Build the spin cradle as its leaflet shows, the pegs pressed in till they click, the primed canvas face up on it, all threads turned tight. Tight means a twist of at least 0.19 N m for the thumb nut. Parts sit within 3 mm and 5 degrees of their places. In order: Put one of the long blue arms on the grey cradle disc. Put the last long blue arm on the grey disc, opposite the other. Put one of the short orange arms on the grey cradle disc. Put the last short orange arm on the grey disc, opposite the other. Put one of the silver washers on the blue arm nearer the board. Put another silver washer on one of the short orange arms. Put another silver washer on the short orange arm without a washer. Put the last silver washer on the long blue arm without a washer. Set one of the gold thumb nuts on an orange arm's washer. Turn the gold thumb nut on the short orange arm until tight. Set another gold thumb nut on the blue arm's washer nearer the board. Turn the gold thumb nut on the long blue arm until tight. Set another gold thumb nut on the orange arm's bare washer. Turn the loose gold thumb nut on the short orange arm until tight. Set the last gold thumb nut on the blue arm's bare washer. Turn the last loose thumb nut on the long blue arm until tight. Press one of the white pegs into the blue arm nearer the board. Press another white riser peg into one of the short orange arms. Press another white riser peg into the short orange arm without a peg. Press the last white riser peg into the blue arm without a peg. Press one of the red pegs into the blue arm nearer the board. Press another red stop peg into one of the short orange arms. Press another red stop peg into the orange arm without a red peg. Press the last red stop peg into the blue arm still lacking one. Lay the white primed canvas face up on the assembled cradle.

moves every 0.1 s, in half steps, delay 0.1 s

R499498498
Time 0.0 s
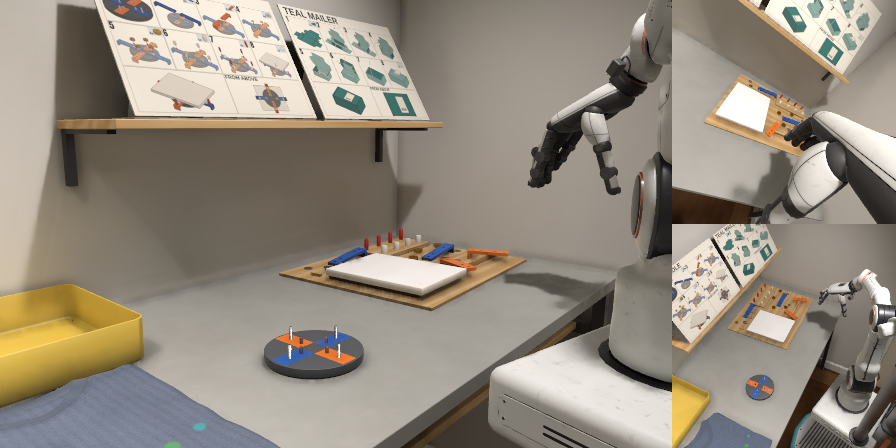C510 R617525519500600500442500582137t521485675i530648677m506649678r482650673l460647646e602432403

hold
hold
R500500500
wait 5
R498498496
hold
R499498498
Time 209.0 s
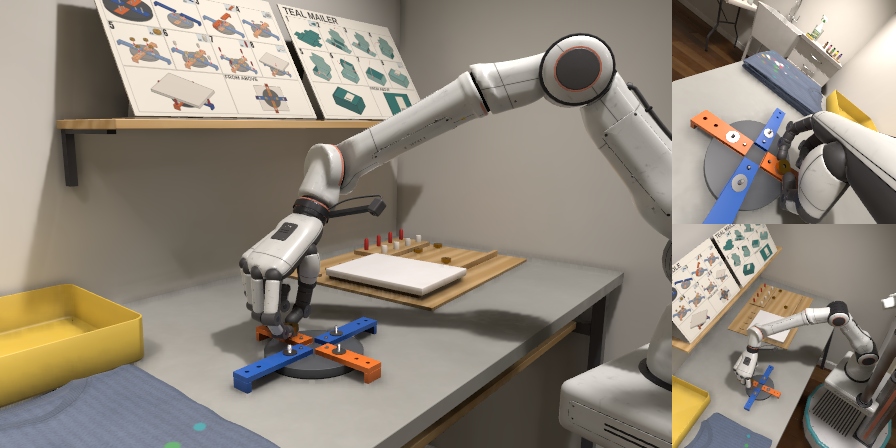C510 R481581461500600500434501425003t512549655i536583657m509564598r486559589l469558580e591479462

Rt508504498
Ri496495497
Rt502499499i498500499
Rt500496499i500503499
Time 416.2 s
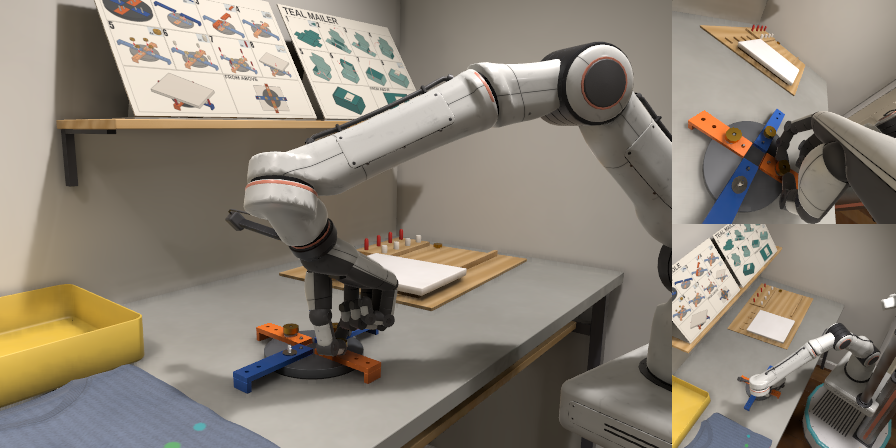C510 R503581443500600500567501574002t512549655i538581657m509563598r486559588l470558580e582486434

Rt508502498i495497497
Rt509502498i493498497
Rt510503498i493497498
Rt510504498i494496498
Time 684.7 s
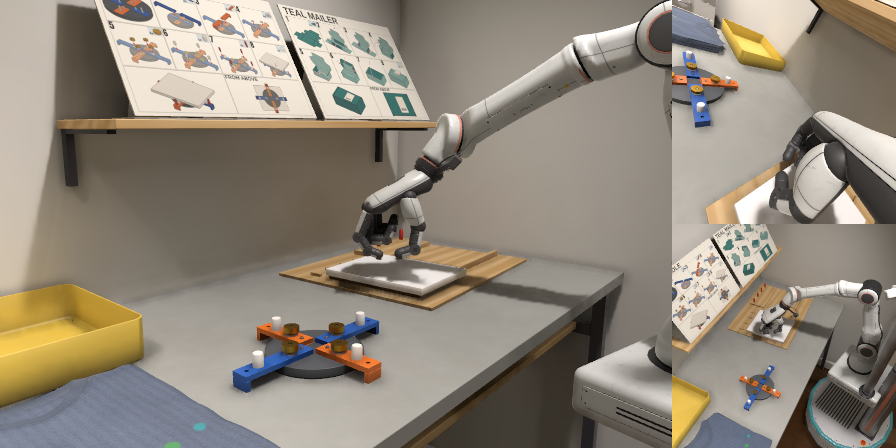C510 R528567531499600493401500511009t524545654i525588657m509561605r486557594l470556585e634464474

R504504624502540499500
R500504624502538499500
R495504624502538499500
R492504623503538501500
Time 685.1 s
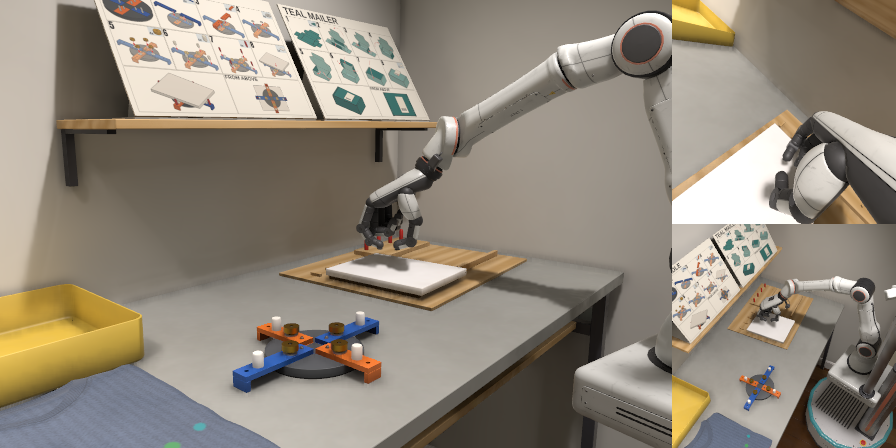C510 R530568562498600493410501544009t524545654i525588657m509561605r486557594l470556585e627469486

R491506624503538501500
R492506626503538501500
R492506623504538500500
R491504624504538500500
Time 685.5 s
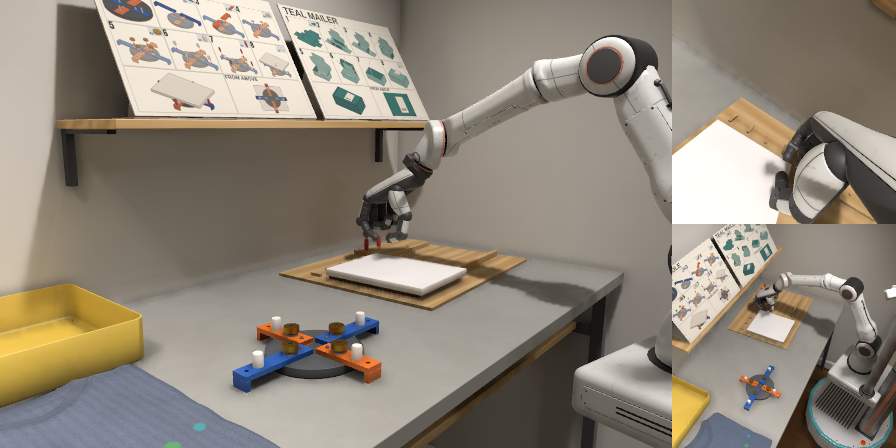C510 R529570586495600492424502565009t524545654i525588657m509561605r486557594l470556585e622475496

R491506624503538501500
R491508620503538501500
R492512604504532500500
R493516583504526500500
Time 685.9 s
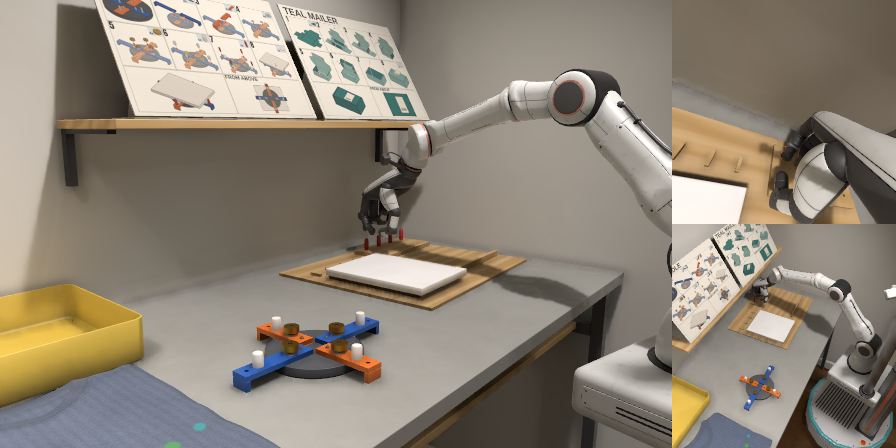C510 R528571613493600493446502584009t524545654i525588657m509561605r486557594l470556585e614488510

R495524549504516500500
R496528520
R496518502
R497506499503500501500
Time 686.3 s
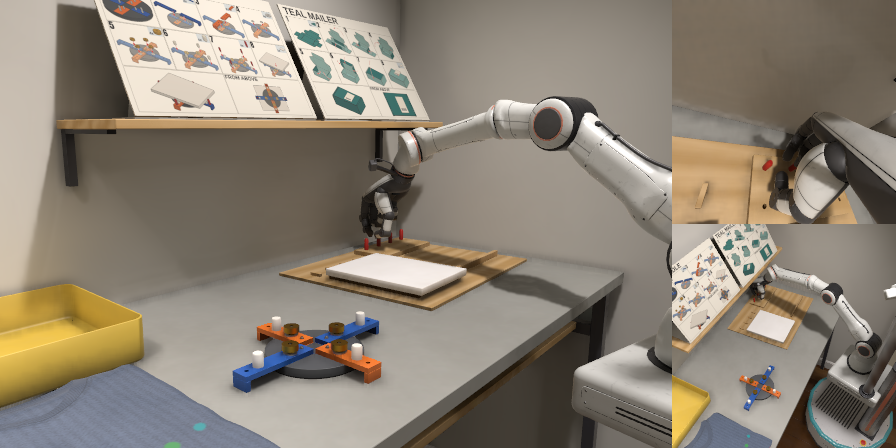C510 R527576625492600495457501590009t524545654i525588657m509561605r486557594l470556585e610498517

hold
hold
hold
hold
hold
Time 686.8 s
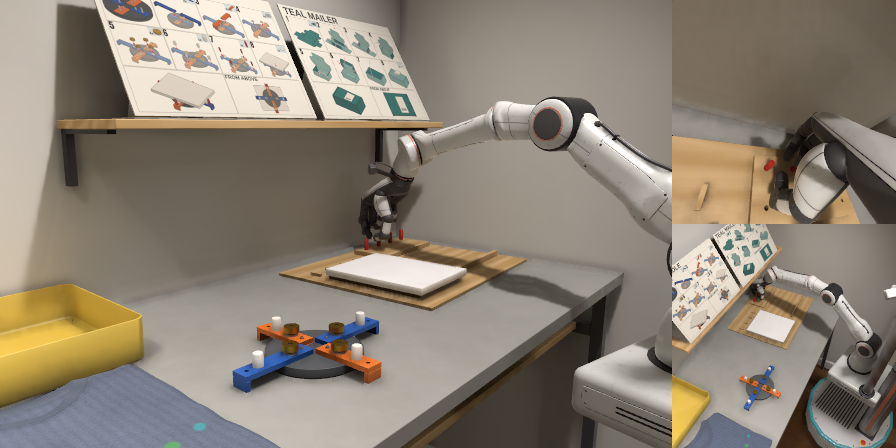C510 R526577625492600496457500590009t524545654i525588657m509561605r486557594l470556585e610498517

R501498497
hold
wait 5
R493502495
R485506492
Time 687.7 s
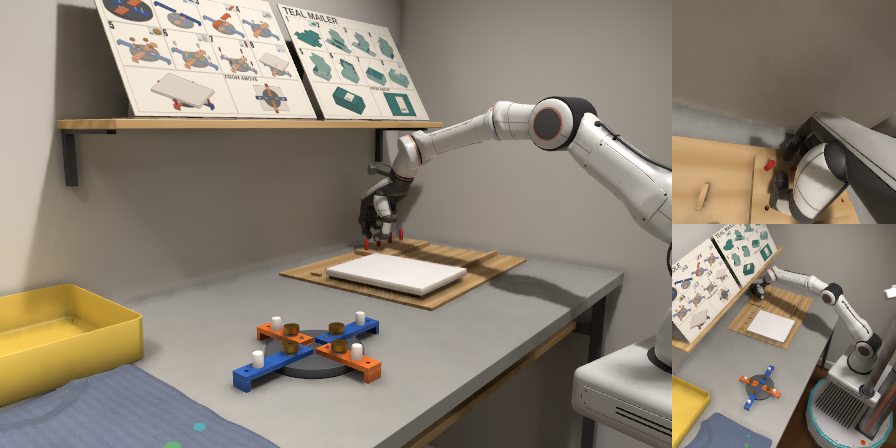C510 R525577625492600496457500590009t524545654i525588657m509561605r486557594l470556585e610498517

R481512489502502499500
R483514488
R489516490
R496514495
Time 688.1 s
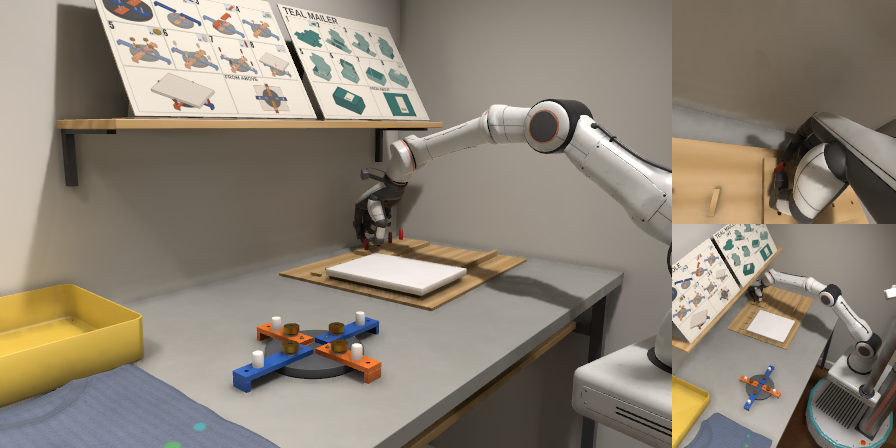C510 R522580623492600496458500591009t524545654i525588657m509561605r486557594l470556585e608499516

R502508499
hold
hold
R502498499t500503500i500497500
Rt500505500i501495500
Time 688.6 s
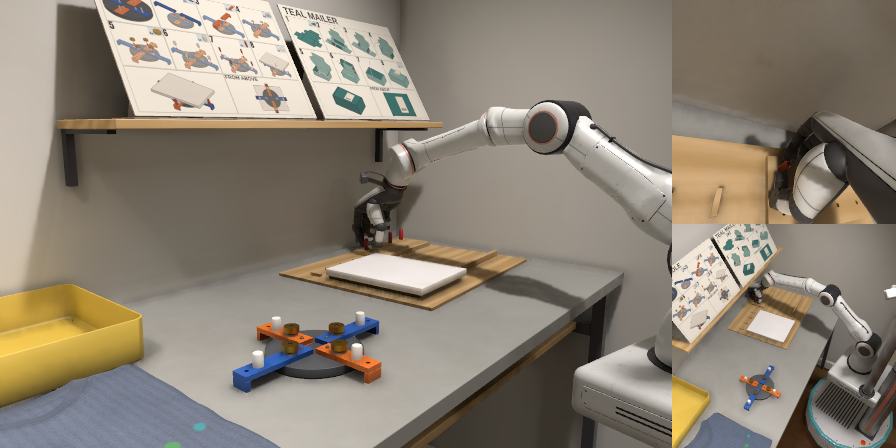C510 R522582623492600496458500591009t524545654i525588657m509561605r486557594l470556585e607500516

Ri501495500
Rt500503500i501495500
Rt500502500i500495500
Rt500503500i500495500
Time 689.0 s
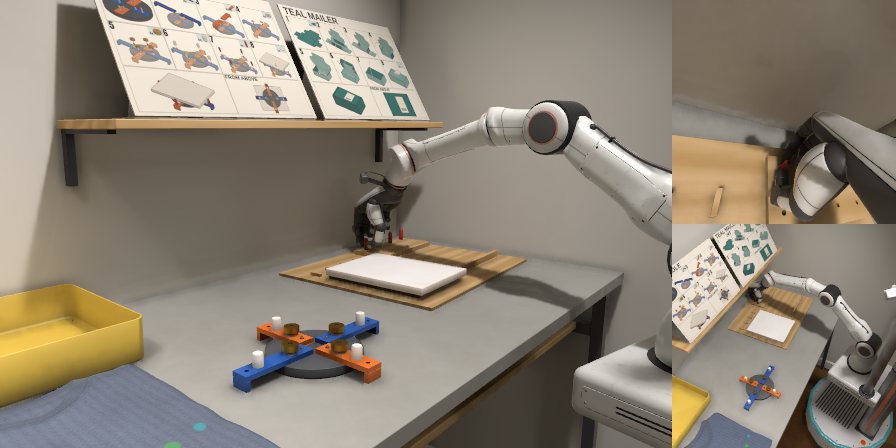C510 R522582623492600496458500591001t525550655i526582657m509561605r486557594l470556585e607500516

Rt500499500i500499500
Rt501508496i502491495m500500498r500500498l500500498
Rt502518490i503483488m500500495r500500496l501500496
Rt504525486i505477484r500500496
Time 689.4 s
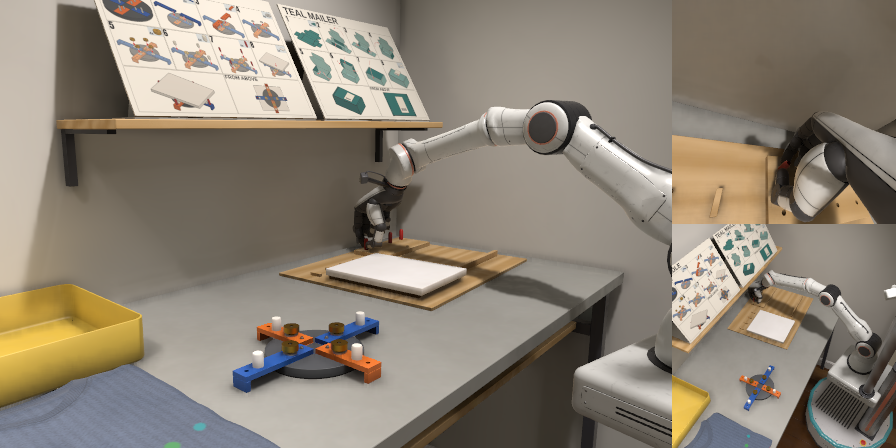C510 R522582623492600496458500591000t524550654i526580657m509561605r486557594l470556584e607500516

Ri505479486m500500495r500500496l501501496
Ri505477486m500500495r500500496l501501496
Rr500500496
Rm500500496r499501496l500501497
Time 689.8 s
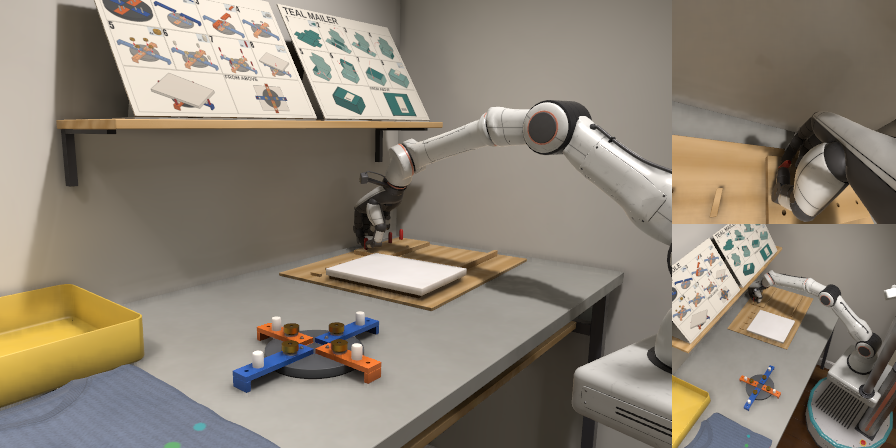C510 R522582623492600496458500591000t524552653i526579656m509562598r486557588l470556579e607500516

Rt504524487m500500496r499501496l500501497
R502494499
R502482499m500501496r500501497l500501497
R504468494
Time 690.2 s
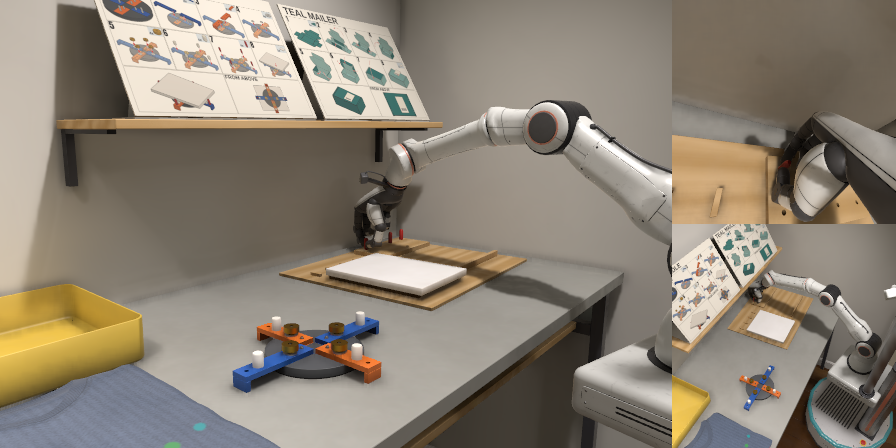C510 R522582623492600496458500591000t524552654i526578656m510562593r486557583l470558575e607500516

R510460471501498502500
R518462440500496500500m500502498r499502498l500501499
R527472412500496500500
R531484394500494500500
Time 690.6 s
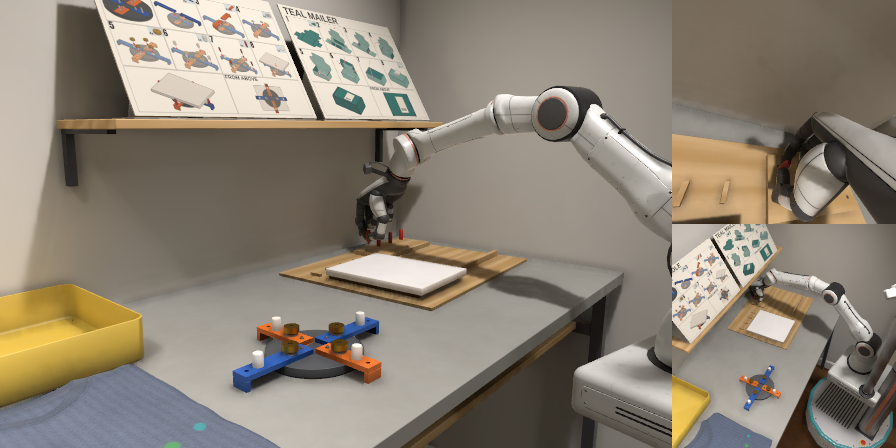C510 R524574614492600497456499590000t524552654i526578656m510564589r486559580l469559573e613487507

R535490383499494498500r500502499
R536492381497494499500
R537490378497492499500
R538490380496492497500
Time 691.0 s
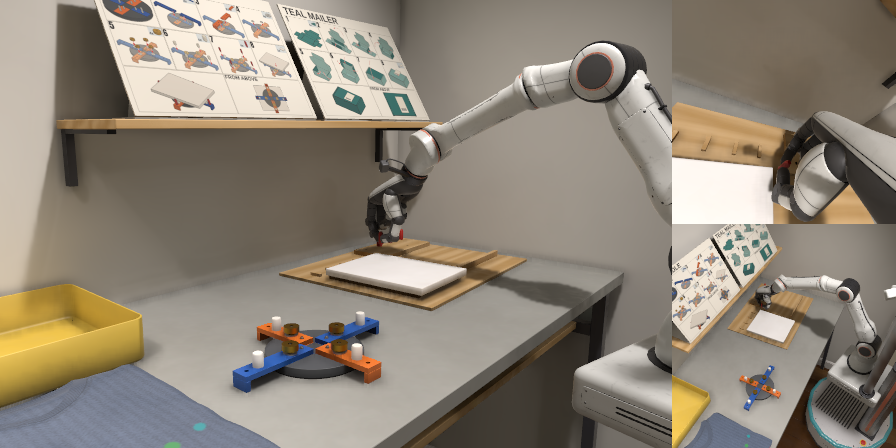C510 R530572592491600498453498588000t524552654i526578656m510564589r486561579l469560573e621475493

R536490381496492497500
R536492381496494497500
R535490379496494497500
R531492379496492497500
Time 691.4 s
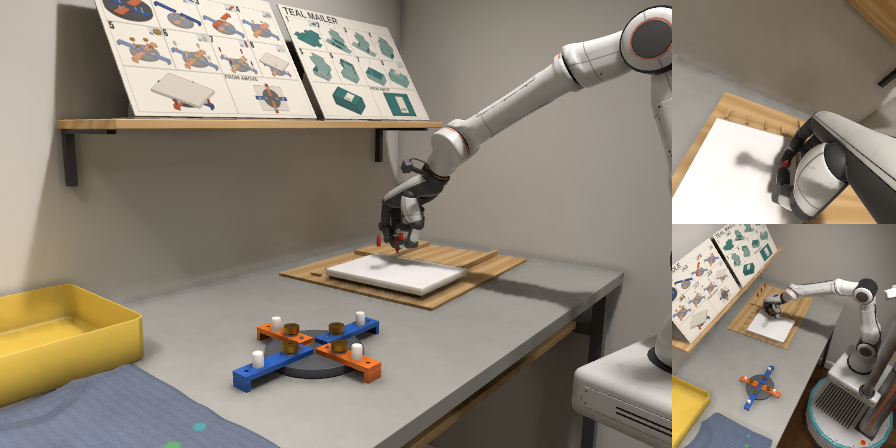C510 R538570565492600497448498586000t524552654i526578656m510564589r486561579l469559572e633465476

R523494376496492497500
R512494377496492500500
R498496375496490500500
R484500374496490497500
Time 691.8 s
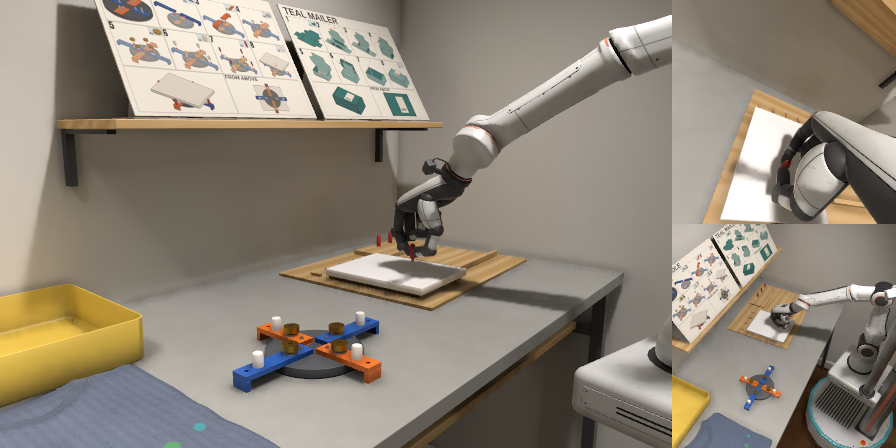C510 R542569538492600497444498583000t524552654i526578656m510564589r486561579l469559572e647461462

R469504380496490497500
R458506385496490497500
R446510386497488499500
R437510391496488500500
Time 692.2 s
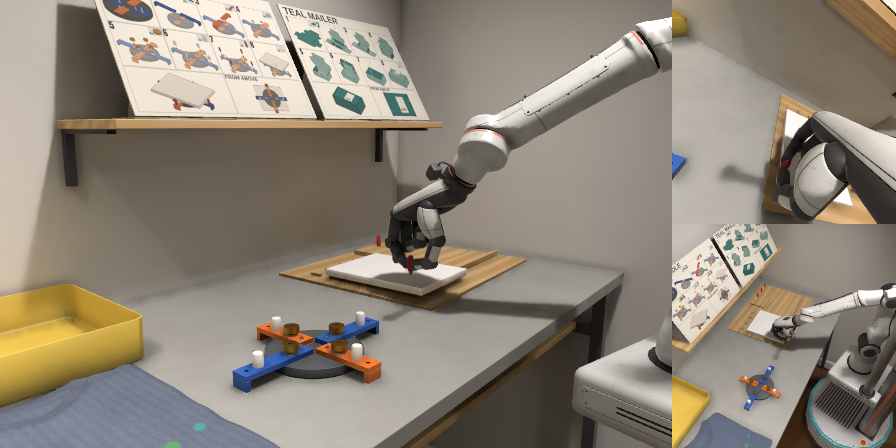C510 R535569509493600496437498578000t524552654i526578656m510564589r486561579l469559572e651461458

R432510395496488500500
R431510398496488500500
R439512409498490501500
R450516424498492501500
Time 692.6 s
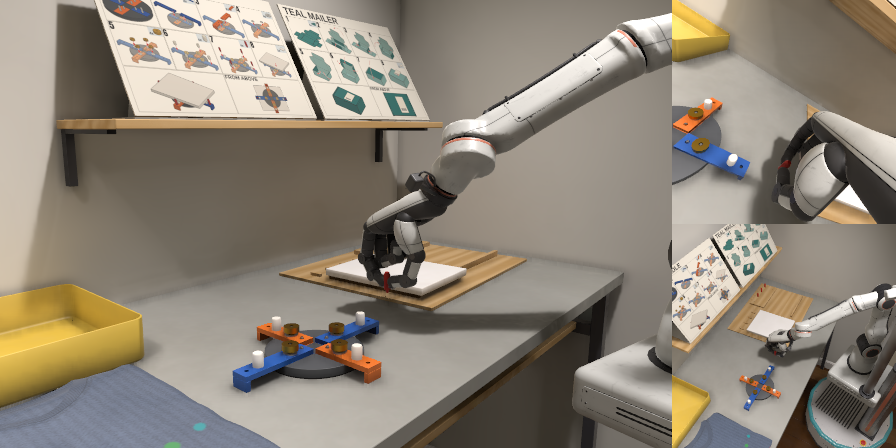C510 R522572489494600495432499573000t524552654i526578656m510564589r486561579l469559572e644462459

R469522453
R486526480496498502500
R496518495
hold
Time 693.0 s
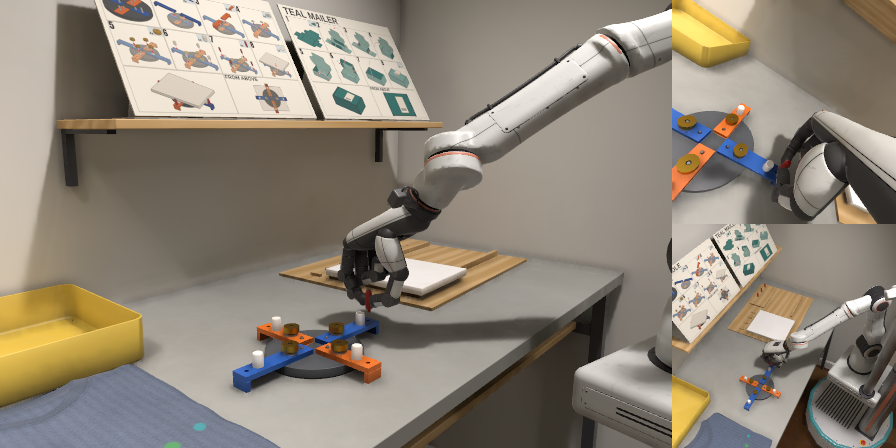C510 R515576477494600495429500571000t524552654i526578656m510564589r486561579l469559572e636463459

hold
hold
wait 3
R504498503
hold
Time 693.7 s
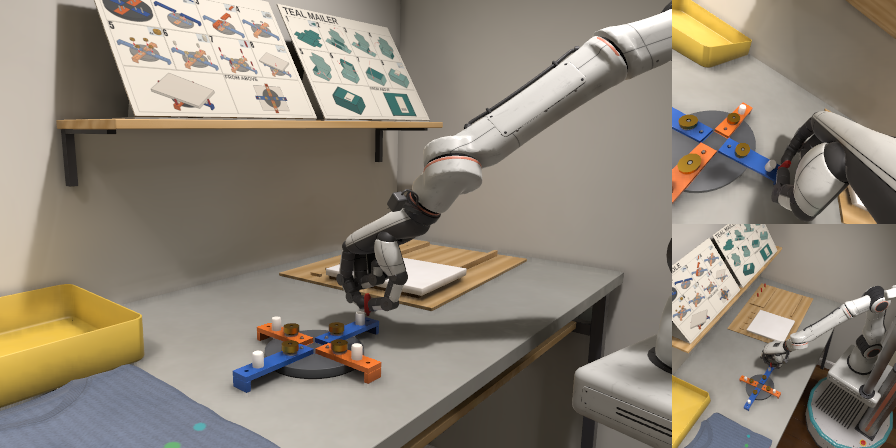C510 R514577477494600494429500570000t524552654i526578656m510564589r486561579l469559572e635463459

hold
R500500500
hold
hold
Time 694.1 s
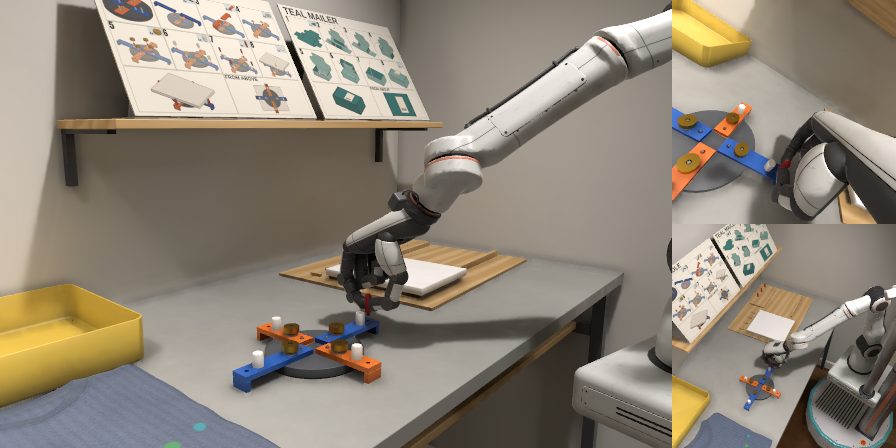C510 R514577478494600494429500571000t524552654i526578656m510564589r486561579l469559572e635463459

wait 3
R504502503
R504506503
R503506501
R500504500
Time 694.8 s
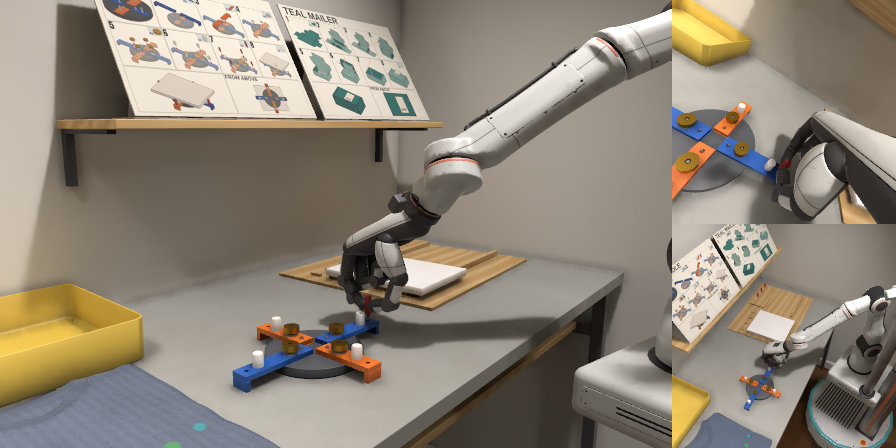C510 R515579478494600494429500571000t524552654i526578656m510564589r486561579l469559572e635463459

R501504502
R503506501
R503504501
R502504499
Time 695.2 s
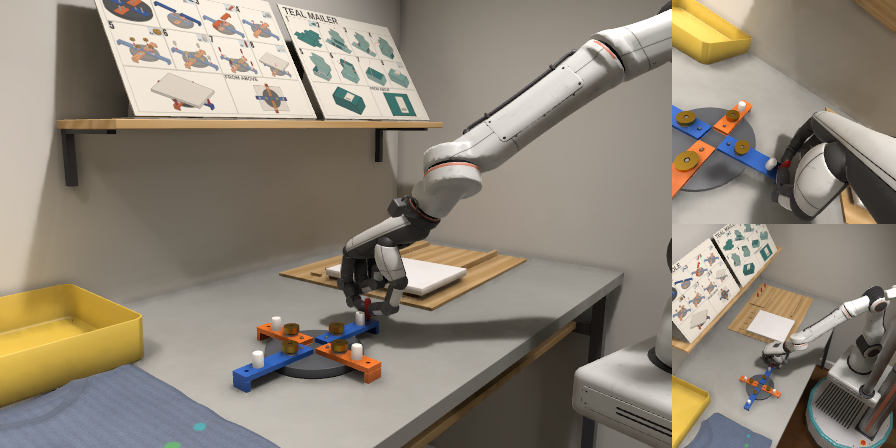C510 R514580478494600494429500570000t524552654i526578656m510564589r486561579l469559572e634463459

R502506499
R503498501
R503498501
hold
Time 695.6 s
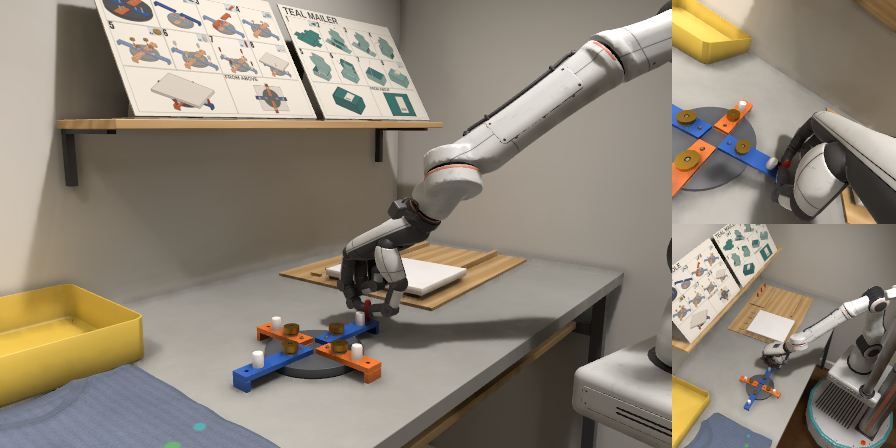C510 R514580478494600494429500570000t524552654i526578656m510564589r486561579l469559572e634463459

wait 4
R501498502
R501496502
hold
R501498502
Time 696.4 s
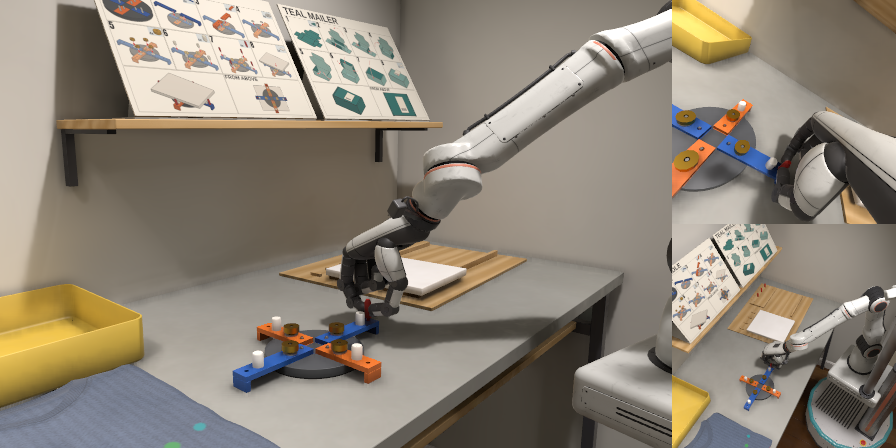C510 R514580478494600494429500570000t524552654i526578656m510564589r486561579l469559572e634463459

R501504502
R503508501
R503510501
R503512501
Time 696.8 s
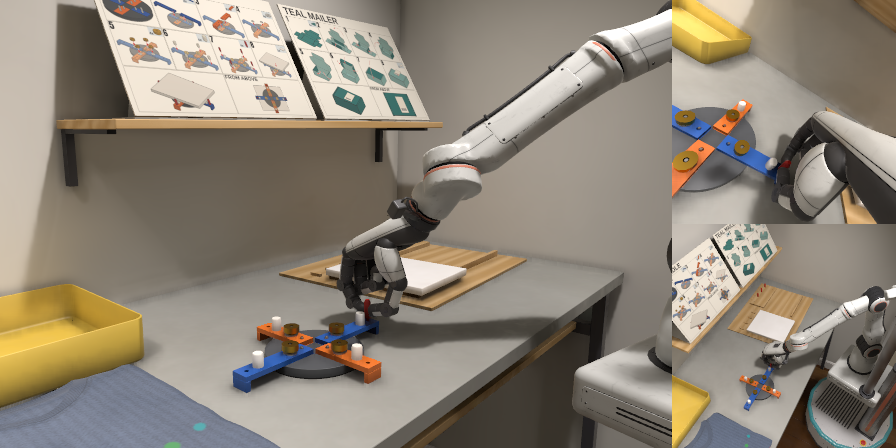C510 R514580478493600494429500570000t524552653i526578656m510564589r486561579l469559572e634463459

R503512501
hold
hold
R503514501
R503518501
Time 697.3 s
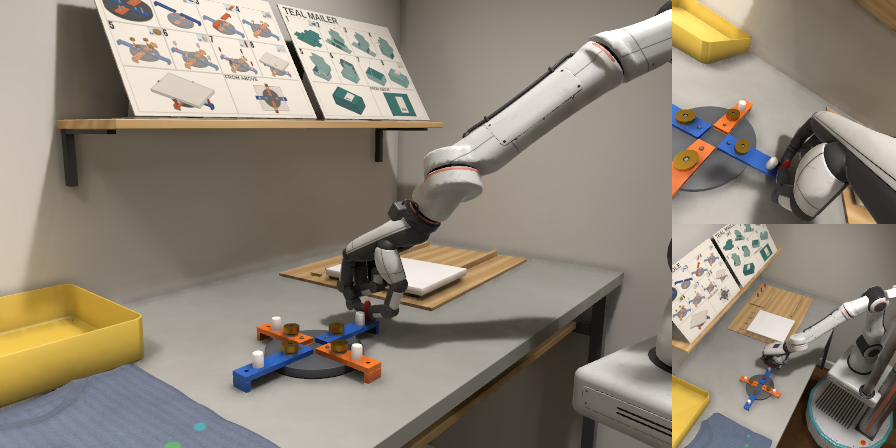C510 R514581478493600494429500570000t524552653i526578656m510564589r486561579l469559572e633463459

R503522501t505525487i505478487
R503520501
R503524501t504524488i505477486
R503528501
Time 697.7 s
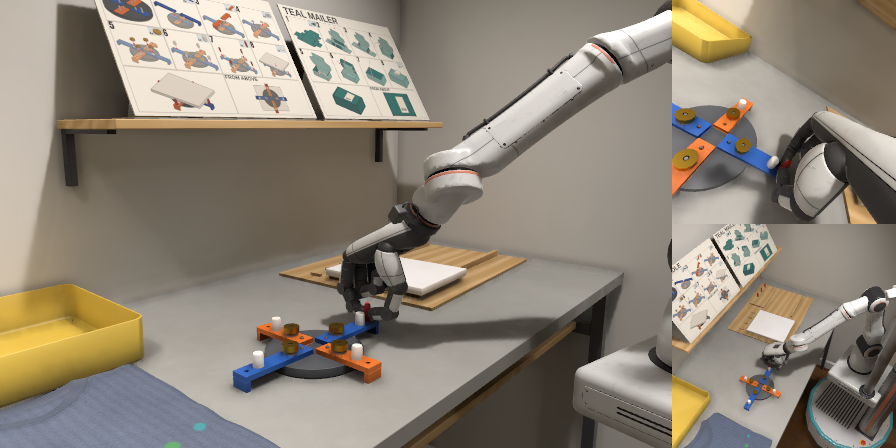C510 R514582478493600494429499570000t524551653i526578655m510564589r486561579l469559572e633463459

hold
R504528500
hold
hold
R504520500
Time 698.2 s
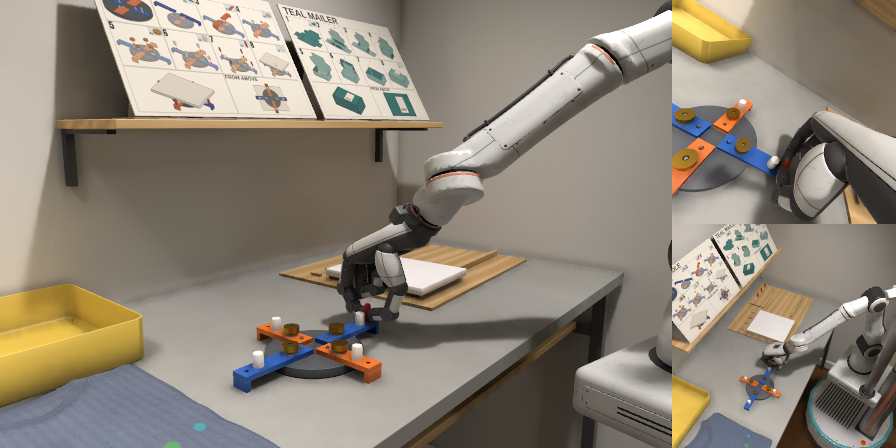C510 R514582478492599494429499570000t524551653i526578655m510564589r486561579l469559572e633463459

R504510500
R503502501
R503496501
hold
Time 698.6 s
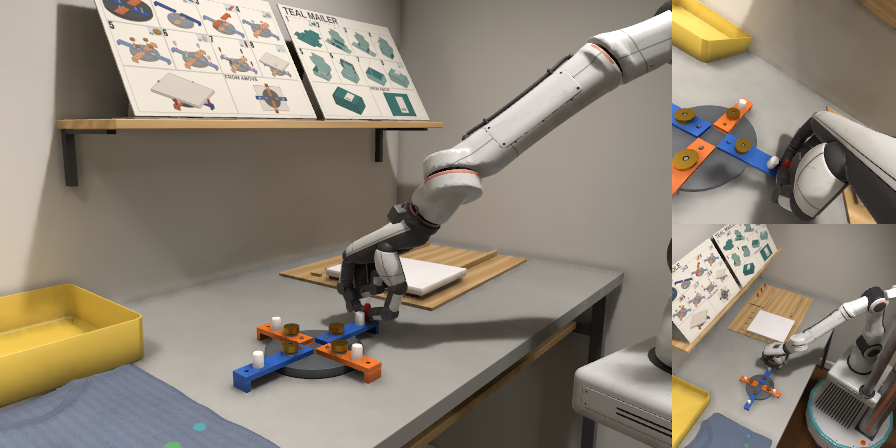C510 R514582478493600494429500571000t524551654i526578656m510564589r486561579l469559572e633463459

hold
Rt503519490i504482489
Rt501507497i501494497
Rt500499500i500501500
Rt500498500
R502498499t500498500i500501500
Ri500501500
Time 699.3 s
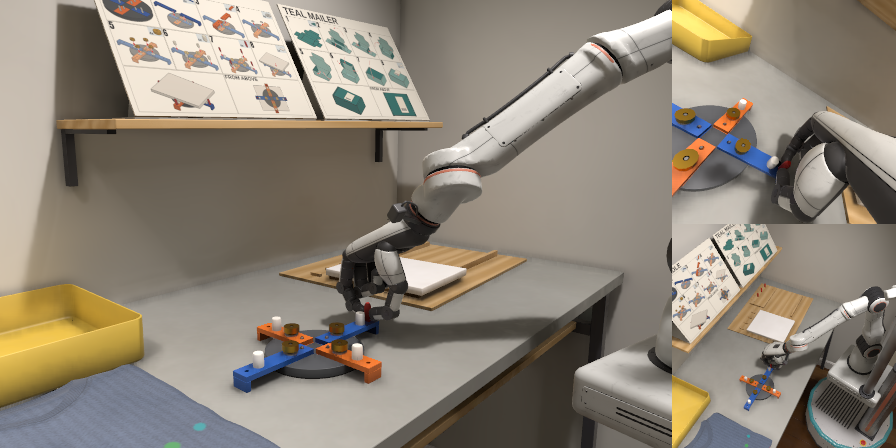C510 R514581478494600494429500571002t524549654i526580657m510564589r486561579l469559572e633463459

Rt500499500
hold
Rt500498500i499502499
R503498501t500497500i499507499m500498506r500498505l501497503
R501494502i499507500m500497510l500498504
R501486502i499504501m499497511r500498509l501498508
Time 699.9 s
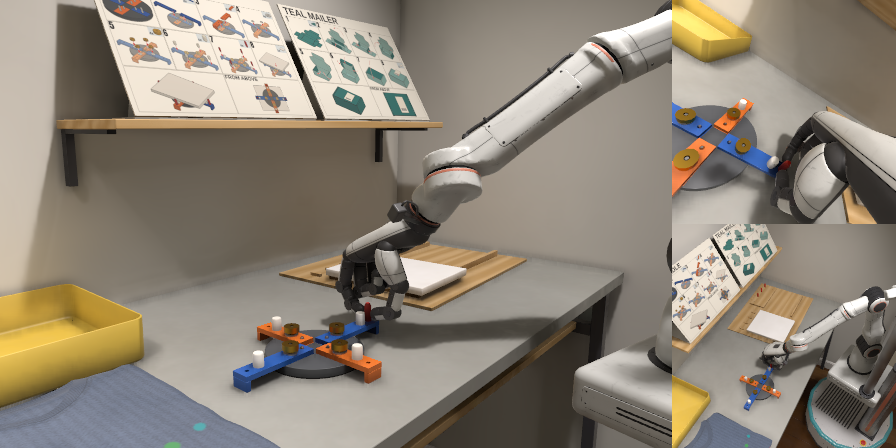C510 R514581478494600494429500570007t524546654i525586656m510563592r486559582l469558574e633463459

R503476501t501500501m499500509r500498507l501499506
R503470501m500501506r500500505l500500504
R502472499m500500503r500500503l500500502
R502484499m500500502r500500503l500500502
